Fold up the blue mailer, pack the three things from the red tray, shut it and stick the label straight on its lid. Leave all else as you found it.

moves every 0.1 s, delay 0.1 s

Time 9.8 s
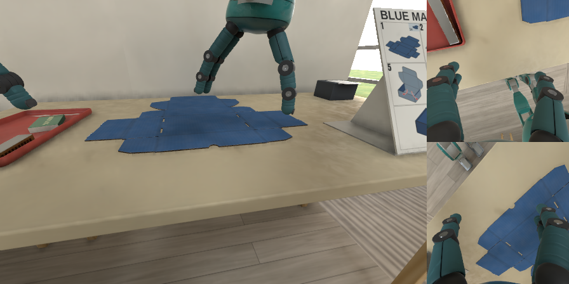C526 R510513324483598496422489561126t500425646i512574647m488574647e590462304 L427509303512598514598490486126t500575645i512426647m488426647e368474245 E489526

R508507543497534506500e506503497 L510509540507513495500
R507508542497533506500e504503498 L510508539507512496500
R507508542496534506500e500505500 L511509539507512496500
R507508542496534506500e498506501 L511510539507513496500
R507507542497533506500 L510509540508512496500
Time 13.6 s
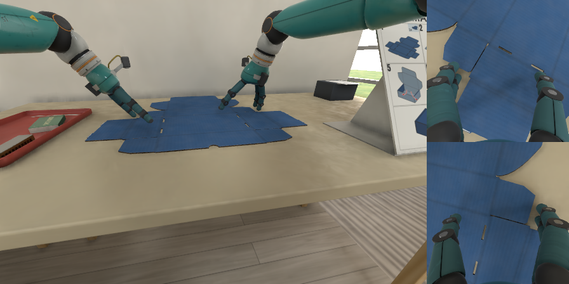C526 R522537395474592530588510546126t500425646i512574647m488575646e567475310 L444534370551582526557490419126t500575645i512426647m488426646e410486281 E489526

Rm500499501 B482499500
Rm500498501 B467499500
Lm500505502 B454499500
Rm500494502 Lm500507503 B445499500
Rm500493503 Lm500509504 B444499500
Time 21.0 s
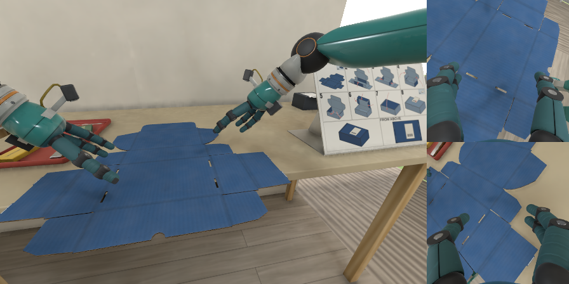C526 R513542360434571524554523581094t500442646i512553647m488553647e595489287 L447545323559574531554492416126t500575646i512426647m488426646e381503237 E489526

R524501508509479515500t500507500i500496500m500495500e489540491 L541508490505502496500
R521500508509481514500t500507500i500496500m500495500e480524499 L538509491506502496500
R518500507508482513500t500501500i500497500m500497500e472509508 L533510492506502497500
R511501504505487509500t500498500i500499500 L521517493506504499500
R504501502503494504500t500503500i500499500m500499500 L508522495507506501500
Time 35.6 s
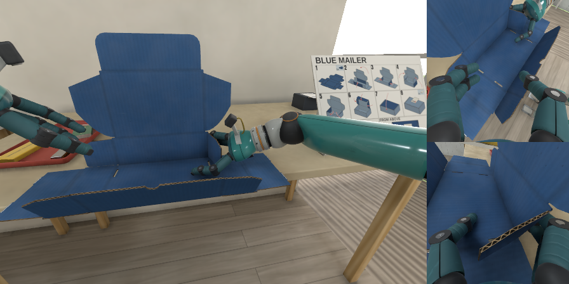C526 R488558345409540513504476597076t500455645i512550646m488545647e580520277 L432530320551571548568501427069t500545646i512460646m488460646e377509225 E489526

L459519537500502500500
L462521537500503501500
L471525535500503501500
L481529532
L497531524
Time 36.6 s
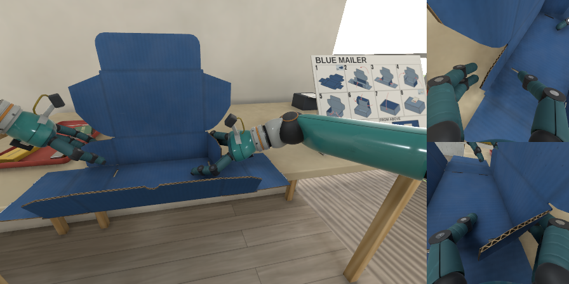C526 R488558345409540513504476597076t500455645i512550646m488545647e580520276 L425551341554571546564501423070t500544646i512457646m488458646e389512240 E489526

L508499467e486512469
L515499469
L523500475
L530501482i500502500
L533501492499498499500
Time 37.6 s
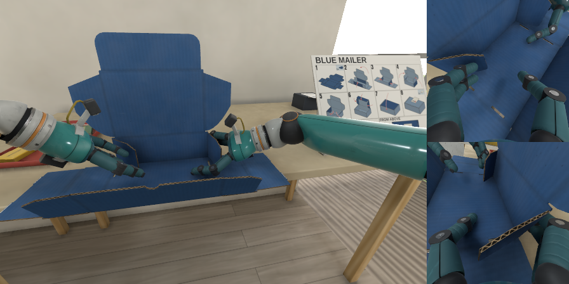C526 R488558345409540513504476597076t500455645i512550646m488545647e580520277 L452550332546571553575501434069t500544646i512459647m488457646e393520235 E489526

L498486508500498500500i500501500e502497506
L480474487500504500500
L482480485500505500500i500499500
L493494494i500498500
L499501501i500497500
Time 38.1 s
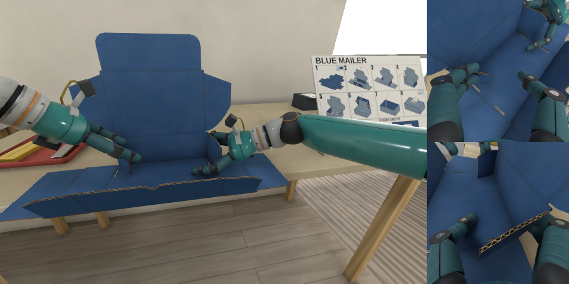C526 R488558346409540513504476597076t500455645i512550646m488545647e580520277 L448542331547571553574501433069t500544646i512459647m488457646e390517235 E489526

Lm500500501
L498500501
L482494494500503500500
L464488487500505500500
L451491486500506500500
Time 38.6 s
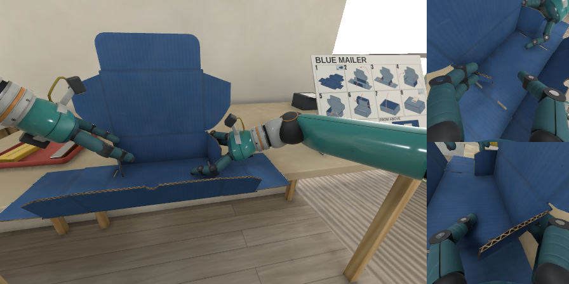C526 R488558345409540513504476597076t500455645i512550646m488545647e580520277 L441539328548571551572501430070t500544646i512457647m488457647e384514231 E489526

L446500490499505500500e481490480
L444504493499504500500
L445506493500504500500
L450508490500504500500
L458512484499503500500
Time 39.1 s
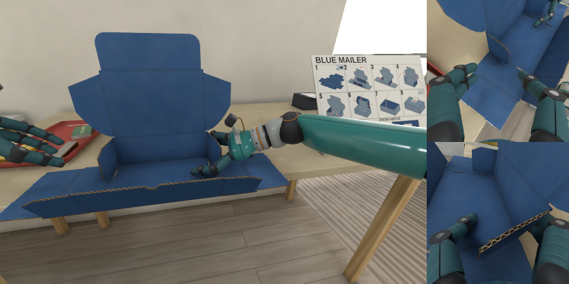C526 R488558345409540513504476597076t500455645i512550646m488545647e580520277 L413540322553571547566501424070t500544646i512457647m488457647e376509221 E489526

L477515478500502500500
L495519472
L506520471
L509520472
L515518478e503511478
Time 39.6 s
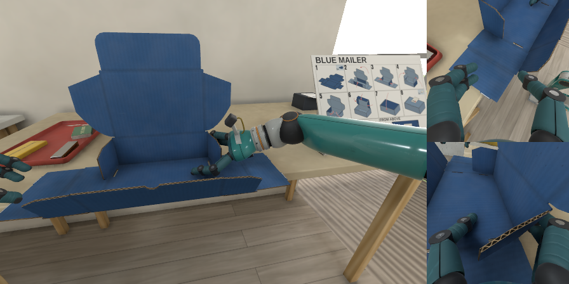C526 R488558345409540513504476597076t500455645i512550646m488545647e580520277 L409549307553571546564501423070t500544646i512457647m488457647e373511206 E489526

L523517485
L527512497
L526507508
L513498520
L499491528
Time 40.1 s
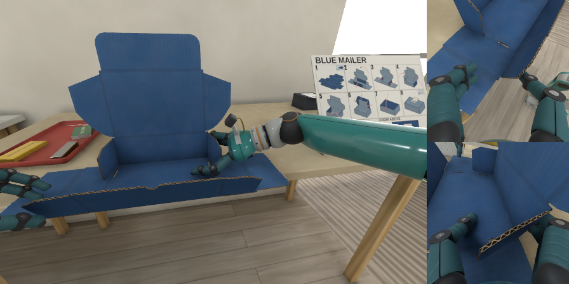C526 R488558345409540513504476597076t500455645i512550646m488545647e580520277 L420553307553571546564501423070t500544646i512457647m488457647e376516207 E489526

L497487532
L504487532t500499500
L514488530
L523491526t500498500
L530495518
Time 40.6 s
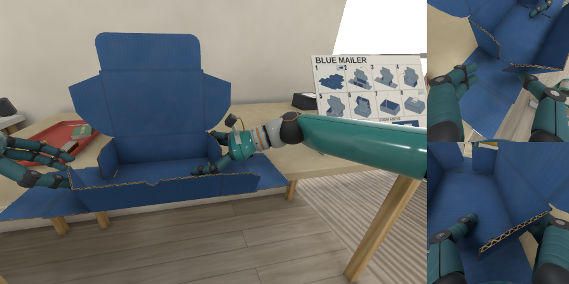C526 R488558345409540513504476597076t500455645i512550646m488545647e580520277 L425547322554571546564501423070t500545646i512457647m488457647e380514223 E489526

L534500510
L534505500
L531506493e509511500
L512493494e501503498
L490476498e491490500
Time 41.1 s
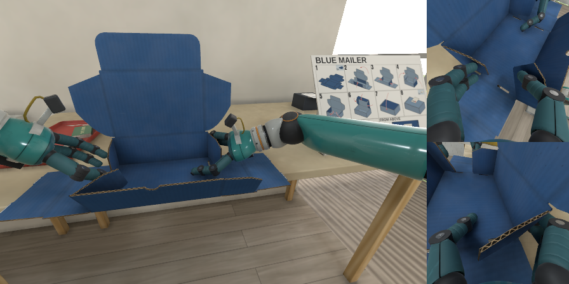C526 R488558345409540513504476597076t500455645i512550646m488545647e580520277 L440546322553571546564501423069t500543646i512457647m488457647e384517226 E489526

L477467502t500501500e487482501
L477468502e488482502
L484479502
L494494501
hold
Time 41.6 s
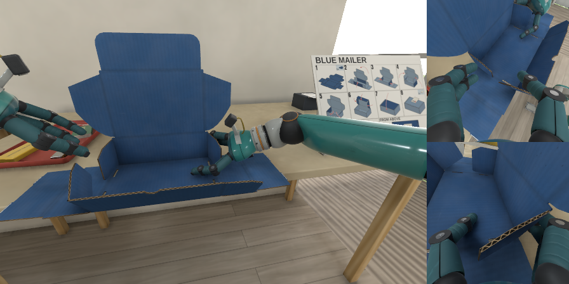C526 R488558345409540513504476597076t500455645i512550646m488545647e580520277 L432533322553571546564501423069t500544645i512457647m488457647e379510227 E489526

L499501502
hold
L498502497500500499500t500506500i500495500m500495500
R499519499 L493507478502497497500t500514500i500487500m500487500
R499520498 L488512459504494496500t500515500i500486500m500486500
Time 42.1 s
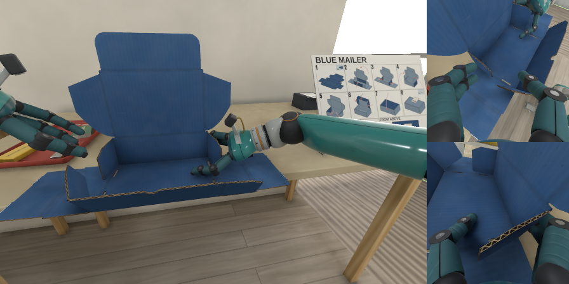C526 R488558345409540513504476597076t500454645i512550646m488545647e580520276 L431534318554569548566501425079t500549646i512452647m488452647e377511221 E489526

R500520498 L486514451505492495500t500510500
R500521498 L486515452505492494500m500495499e494510431
L490518454505492494500e502511432
R499522498 L497524459505492494500e511513437
L510534473506493494500
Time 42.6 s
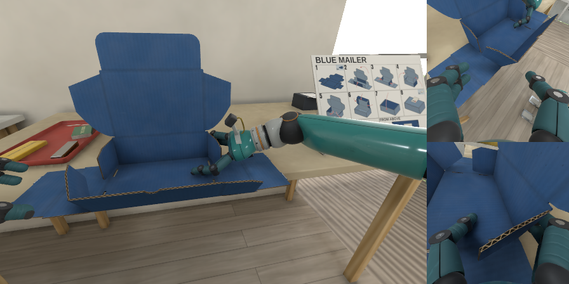C526 R488558346409540513503477597076t500455645i512550646m488545647e580520277 L425542293552559562576501435099t500558646i512443647m488442647e375517185 E489526

L521542486506493495500
L523545495504495496500
L520544501503496497500
L513542507
L509537513
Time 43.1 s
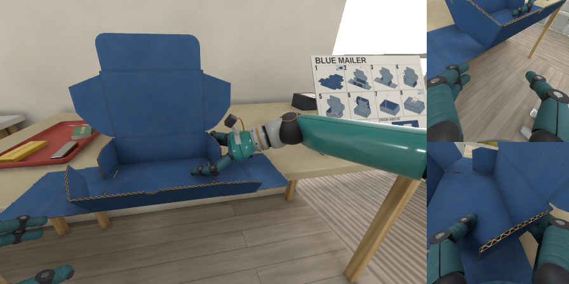C526 R488558346409540513503477597076t500455645i512550646m488545647e579520277 L436565290550550571582501442099t500559646i512443647m488442646e390530176 E489526

L506522523500500500500
L503507530501500501500
L496492525503502503500e500503521
L492483516505503506500e494497512
L491475510507504510500e490493506
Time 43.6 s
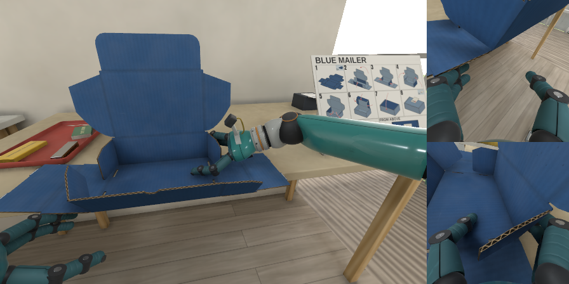C526 R488558346409540513504477597076t500455645i512550646m488545647e579520277 L436567300549549572580507440099t500559646i512443647m488442646e391533186 E489526

L494471508508505514500i500498499
L502471510507505515500
L510474513506505515500i500498499
L517479519506504515500
L518485520505503513500
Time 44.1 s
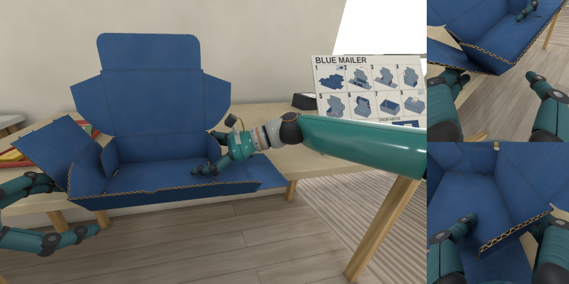C526 R488558346409540513504477597076t500455645i512550646m488545647e580520277 L438553307542552575569535437100t500559646i512442646m488442646e389532194 E489526

L512493513502502507500i500499500
L504499506
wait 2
Li500501500
hold
L499496505500501502500
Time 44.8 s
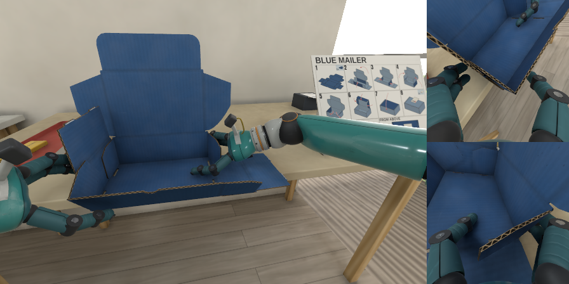C526 R488558346409540513504477597076t500455645i512550646m488545647e579520277 L441550310540553575566541437100t500559646i512441646m488442646e391533198 E489526

L497486511502503505500i500502501
L497478515503504507500
L499476514503504507500
L502476512501504508500
R501522497 L504479512499504509500e497491526
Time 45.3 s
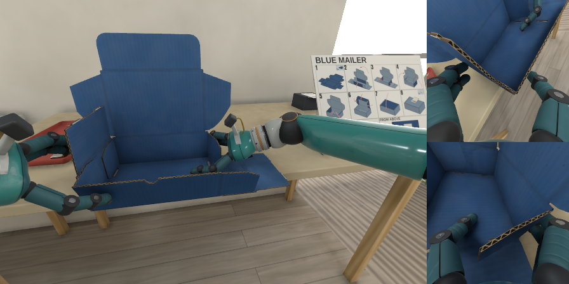C526 R488558346409540513504477597076t500455645i512550646m488545647e580520277 L441541315538554575558549435102t500561645i512442647m488442646e387528208 E489526

R501522496 L510488512496503509500e502492532
R501522494 L519498513491503509500t500497500e507491541
L522507512487503510500e511491545
L521513510486502510500t500497500
R500521498 L517515506485502510500
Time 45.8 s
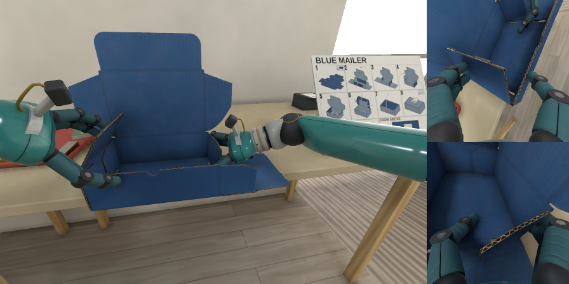C526 R488558345409540514504476597074t500457645i512551646m488546647e580521276 L449538319532570564545549425101t500560645i512442647m488442646e390523227 E489526

R500521500 L511512500484502510500i500502500
R500521501 L506511498484502509500
L504511500484502509500t500500501
L503512502484501509500t500501500m500504501
L503512503484500509500i500499500m500506502
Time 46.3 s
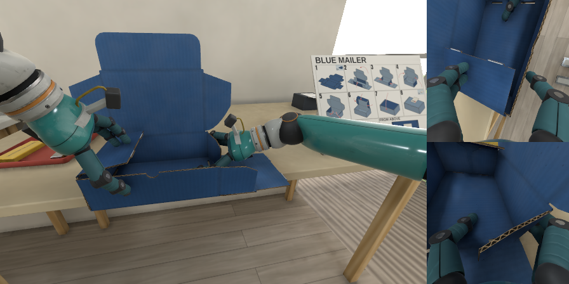C526 R488558346409540513504476597076t500456645i512550646m488546647e580520277 L453543319519589542535534413101t500558646i512443647m488438645e396516243 E489526

L502514503483501509500m500507502
L500515503484503509500m500508502
L497517502484505509500m500509502
L495518502484506509500e518492517
L494520502486507507500m500507501
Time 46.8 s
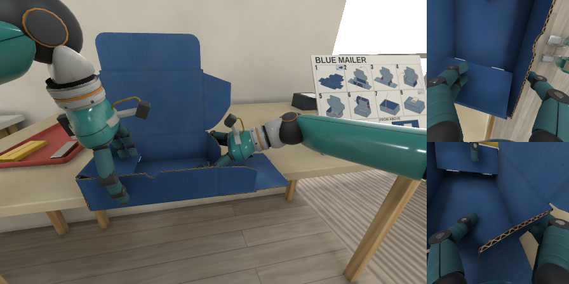C526 R488558346409540513504477597076t500455645i512550646m488546647e579520277 L453549319504599516527515405100t500559645i512442647m488442647e405510255 E489526

L493522502488508504500
R501522498 L490517500491506503500
R502522499 L488505500495503503500m500501500
R503522499 L487498500498501503500
R504522499 L486496500499500503500m500499500e490489502
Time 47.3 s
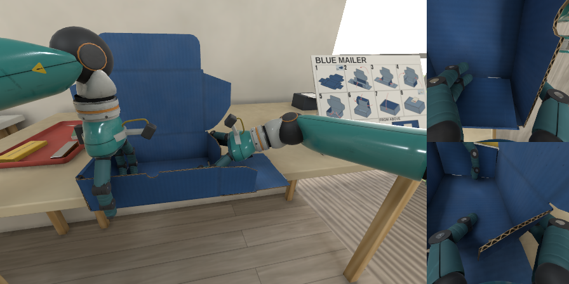C526 R488558346409540513504477597076t500455645i512550646m488546647e579520277 L448556318497600500516500401097t500559645i512442647m488446647e407507258 E489526

L486495499499500504500m500498500e489487502
R505523499 L486495499499499504500m500497500e490487502
R506523499 L487497500500498503500m500497499e492490501
L492498502500498502500m500497499
L494499502m500496499
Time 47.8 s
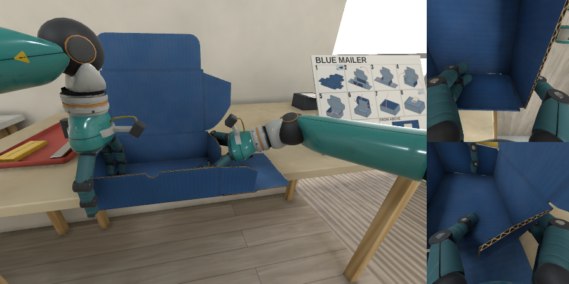C526 R488558346409539513504477597076t500455645i512550646m488546647e579520276 L444553317492600499514500401098t500559645i512442647m488445647e403502259 E489526

hold
Lm500495499
L493495503498499501500t500501500m500495498
L491487504493501502500m500494498e500481510
L490481505490502501500e503471515
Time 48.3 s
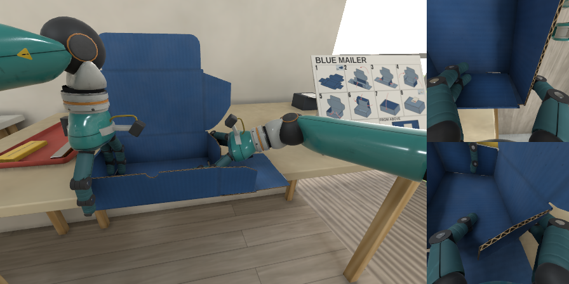C526 R488558346409539513504477597076t500455645i512550646m488546647e580520276 L443551317491599493511494401100t500559645i512442647m488443647e404499261 E489526

L490479506488503501500m500495499e507470516
L490479506487503500500e511471516
L490480506486503500500e515472517
L491483506490501500500m500499499e512479512
L493492504496499501500m500501499e504490505
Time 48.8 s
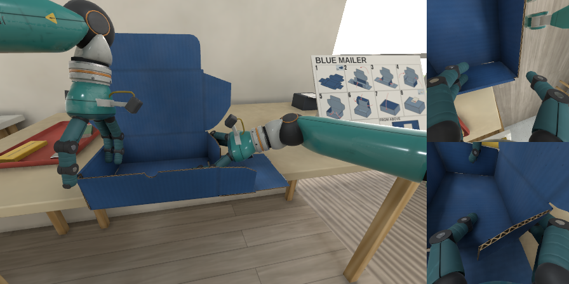C526 R488558346409539514505477597076t500455645i512550646m488546647e579521276 L441541318492595470500470405103t500560645i512442647m488437646e411485269 E489526

Lm500502500
Lm500504500
Li500501500m500504501
L494499505501497502500t500491500i500509500m500512501
L494498507500498502500t500489500i500512500m500515501
L494498508499499502500t500490500i500512500
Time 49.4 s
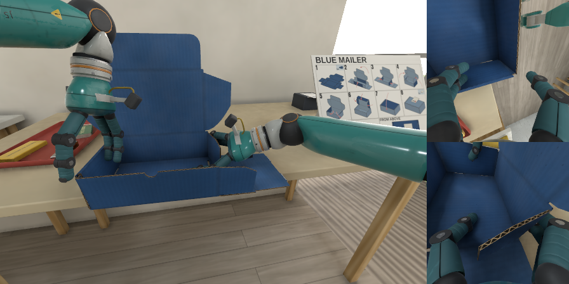C526 R488558346409539514505477597076t500455645i512550646m488546647e580521276 L441541318492595469498468405095t500556645i512447647m488440646e413484271 E489526

L493499508499499502500t500494500i500512500m500513500
L493499508499499503500i500505500m500513500
L493499508499499503500t500496500i500505500m500512500
L493499509499499503500t500494500m500512500
L493499509499499502500t500501500i500501500m500501500
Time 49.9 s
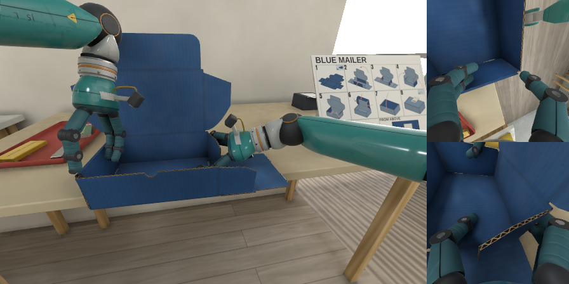C526 R488558346409539514505477597076t500455645i512550646m488546647e579521276 L441541321491593465495464407075t500547645i512459647m488450647e419482273 E489526

L492499510499499502500t500495500i500508499m500507500
L492499510499499503500t500482498i500518498m500517499
L493500510499500503500t500467493i500526495m500528496
L493500509498500503500t500468491i500521495m500530494
L493501507497500503500t500512502i500486502m500503499e521491505
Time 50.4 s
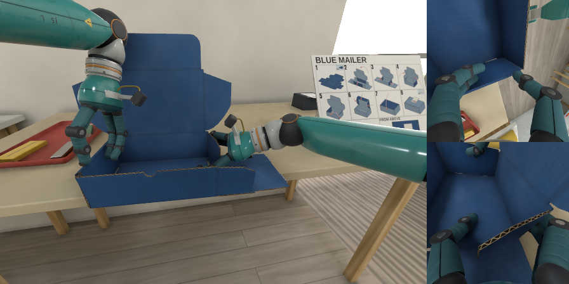C526 R488558346409539514505477597076t500456646i512550646m488546647e579521276 L440541324490592462492461408036t500523642i512479644m488461647e429480276 E489526

L492500506e523488505
L491502506m500496500e512492502
L491508506503498502500m500495500e495498500
L492514504504498502500e483504498
L492517502504498502500m500494501e481506496
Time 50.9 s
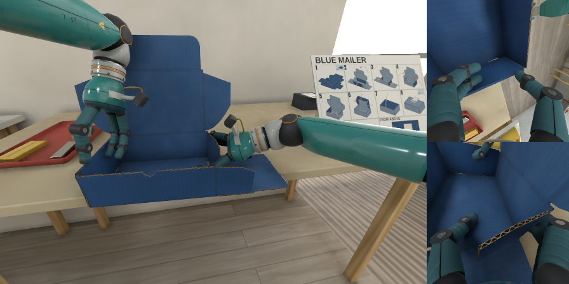C526 R487558346409538515506476597075t500456646i512551646m488546647e579521276 L440542326489592461490460409060t500540646i512461647m488465645e432477277 E489526

L492515500503497502500m500493501e486506497
L493515500t500499500m500491501e490506498
Le491506499
Lt500499501m500490502
Li500499500m500490502
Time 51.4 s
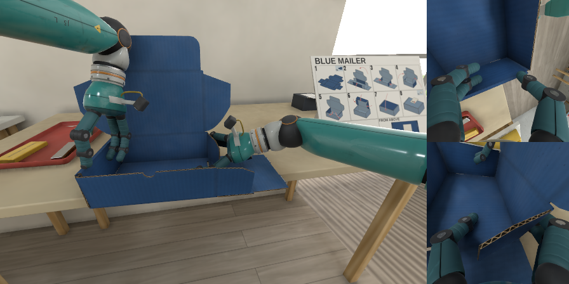C526 R487558346409538514506477597075t500457646i512551646m488546647e579521276 L440543326489592463491462408062t500541644i512461647m488463645e431478277 E489526

R506522499t500495500 L495505501502500501500t500501502i500498500m500488502
R504522499 L499491501502502501500
R503522499m500501500 L500482500506501498500t500503502
R502522498 L499479496511498495500t500502500m500497499
Ri500496501 L496482491512495493500t500500499m500504499
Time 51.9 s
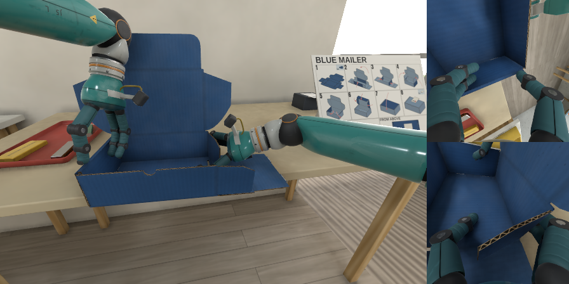C526 R487558346409539514505477597075t500456645i512550646m488546647e579521276 L440538325489594468489467406070t500542646i512459647m488452648e418473274 E489526

Rt500494500i500496501 L494484491511492491500t500500499m500506499
Rt500493501i500495501 L491486497510488487500m500506500
Rt500492501i500495501 L487488502508483482500m500504500
Rt500491501i500495501 L484490507505481480500
Rt500491500i500495500 L483492511503481480500
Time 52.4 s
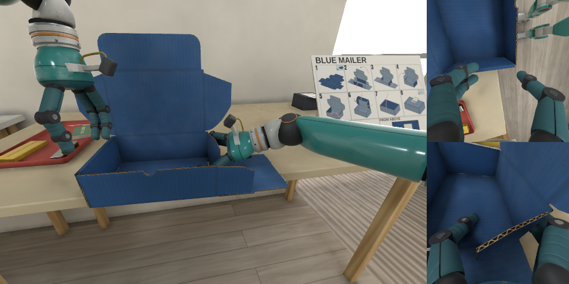C526 R487558346409539514505476597075t500456645i512548647m488547647e579521276 L436529323516598487506486401067t500543646i512459647m488458647e394472262 E489526

Rt500490500i500495500 L483494512502481481500
Rt500490500 L484495512502480481500
Rt500489500 L484494512502480480500
Rt500489500 L483494512503481480500
Rt500488500 L484495511503481480500
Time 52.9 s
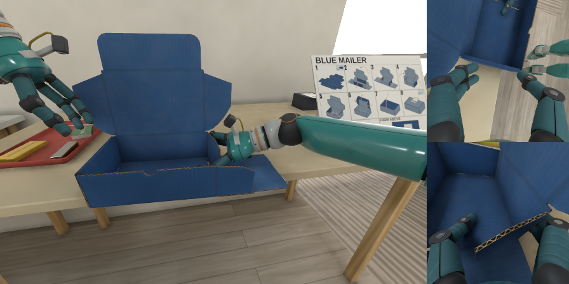C526 R487558346409539514505476597075t500455645i512547647m488547647e579521276 L428525329552585504535483408067t500543646i512459647m488458647e384478253 E489526

L485495511502481480500
Rt500487500 L485495511502481481500
L484495512502480481500
Rt500486500 L485495511502480480500
L485495511503481480500
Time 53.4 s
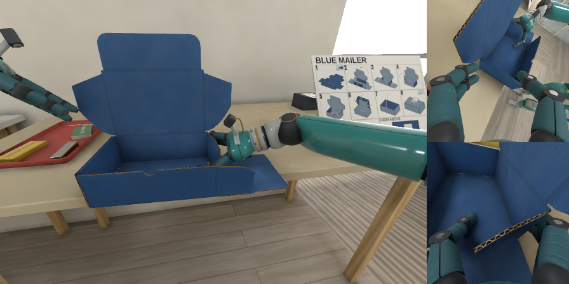C526 R487558346409539514505476597075t500454645i512546647m488547647e579520276 L420520335573562531558470424067t500543646i512459647m488458647e377486242 E489526

Rt500485499 L486496513503482482500
L491498517502484484500
L502503525501489488500
Rt500485499 L513507527501493493500
Rt500484499i500498500 L525506517
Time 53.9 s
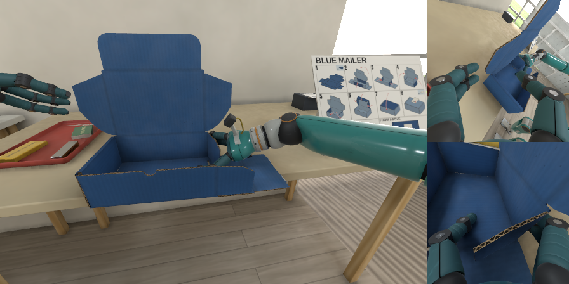C526 R488558346409539514505476597076t500454645i512546647m488547647e579520277 L417518345575539553566455440067t500543646i512459647m488458647e379494241 E489526

L528503501
Rt500484499i500499500 L518501482
L508502470
L507504466
Ri500501500 L512505468499500499500
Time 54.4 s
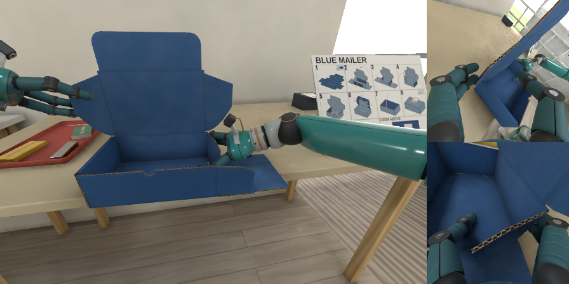C526 R487558346409539514505476597076t500453645i512545647m488547647e579520276 L427519338574538555567455441067t500543646i512459647m488457647e374495231 E489526

Ri500502500 L520504474m500502500
L526503482m500503500
Rt500491500 L531501490m500504500
Rt500493500 L533499498
Rt500494500 L533497510m500510500e507495520
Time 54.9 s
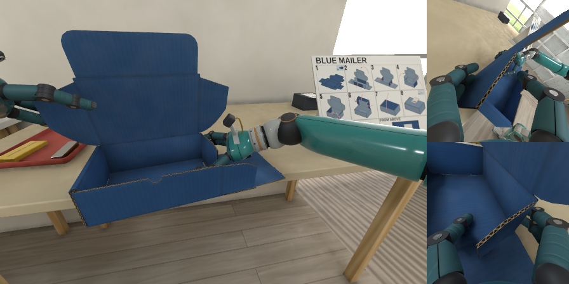C526 R487558346409539513505477597084t500446645i512547647m488547647e579520277 L439520327574538555567455441070t500543646i512459647m488452646e371494226 E489526

Rt500497500 L531497520m500511500e512497528
Rt500498500 L527498528e516500531
Rt500499500 L519499524m500505500e513500524
Rt500499500 L508500499
Rt500499501 L500497474
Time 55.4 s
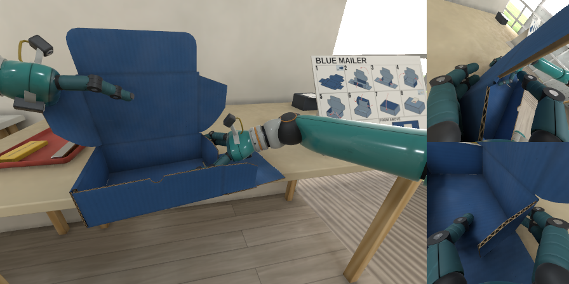C526 R487557345409540513504478597081t500449645i512547647m488547647e580520277 L450517336574538555567455441066t500543645i512459647m488459647e375492235 E489526

Rt500500501 L495496463
Rt500503501 L493495467m500506499
Rt500505501 L494500482
Rt500506501 L497502495
Rt500507501
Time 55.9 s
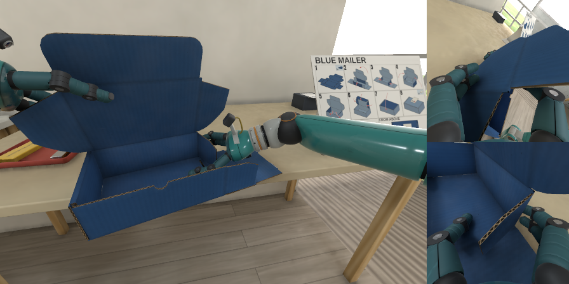C526 R487557345409539512504478598084t500446645i512547647m488547647e579520277 L447515321575537555566455441066t500543645i512459647m488459647e368489224 E489526

Rt500508501
Ri500501500m500501500 L500504500498500502500t500506500i500494500m500499499
Rt500509501 L505507496496498508500t500512500i500488500m500491500
Rt500509501 L509509492495496514500m500489500
Rt500510501 L509511489494495516500m500490500
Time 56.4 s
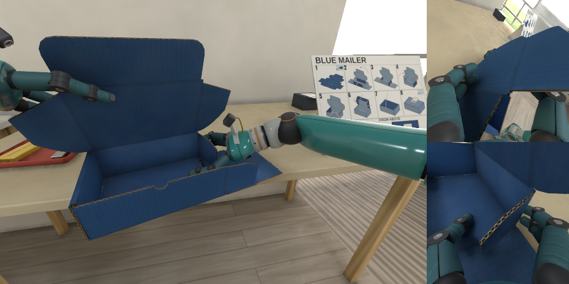C526 R487557345409540512503479598083t500447645i512547647m488547647e579520277 L449516320571544555571459442080t500550646i512452647m488453647e367479227 E489526

Rt500510501 L510512487494495516500t500502500m500494499
Rt500511501 L511513487493494517500m500497499
L511515488492493518500
Rt500512500 L511519491491494521500m500502500
L511525495489495524500m500504500
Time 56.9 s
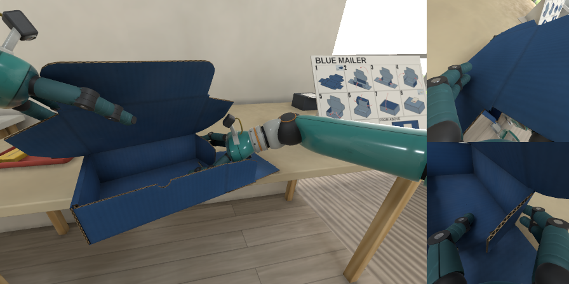C526 R487558345409540512503479598081t500449646i512548647m488547647e579520277 L455521313549566557585480451091t500554646i512448647m488443646e370472235 E489526

Ri500498500 L508536509487498524500m500504501
Rt500505501 L503546524484503522500t500501500m500506501
Rt500499501i500490500 L501554530483505519500m500507502
Rt500492502i500488500 L501556529484504514500m500508503e536513539
Rt500486503i500484501 L502558522487500509500t500496500i500503500m500513503e531519529
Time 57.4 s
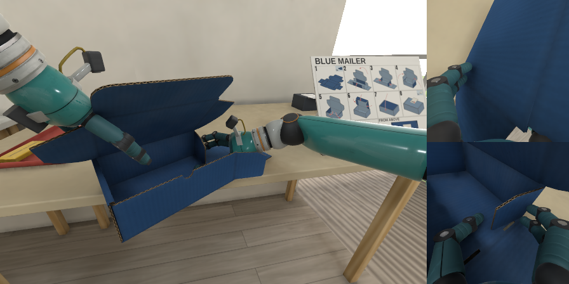C526 R489559347410541514504475597067t500470643i512560645m488547647e579520278 L457536317525585545583505444097t500555646i512447647m488434643e381474251 E489526

R500503503499500500500t500481503i500480501 L500503505498500500500t500493500i500506500m500517504
Rt500478503i500477501 Lt500493500i500507500
R499504501t500478501i500478500 Lt500494501m500517504
Rt500484500i500482500 Lt500495500i500505500m500516503
Rt500485499
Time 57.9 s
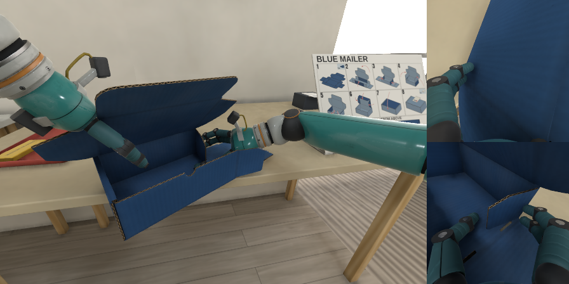C526 R490557348410541514505477597077t500454646i512549646m488547647e580519277 L457534317526584547582506444085t500547646i512452646m488438645e380473249 E489526

Ri500484499 Lt500496500i500505501m500516502
Rt500496499i500492500m500499500 Lt500496500i500505501m500516502
Rt500505500i500494500m500495500 Lt500499500i500502500m500513501
R498509494t500510499i500492500m500492500 Lt500504500i500499500m500510502
R498512495t500510500 L502505502t500506500i500498500
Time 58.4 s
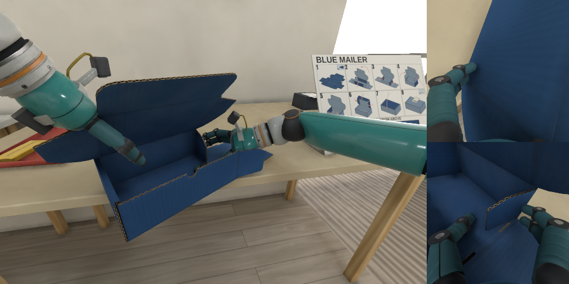C526 R490557348410541514505477597078t500452646i512550646m488545647e580519277 L456534317526585547583506444078t500543646i512455647m488441645e380473249 E489526

R498515496t500506500i500491500m500497500 Lt500506500i500497500m500508501
R498518496t500499500i500493500m500501500 L501504502i500497500m500507501
R498521497t500497500i500494500m500503500 L500501500t500503500
R499521497t500495500m500504500 L497493497
Ri500495501 L494485494t500502500i500499500m500507501
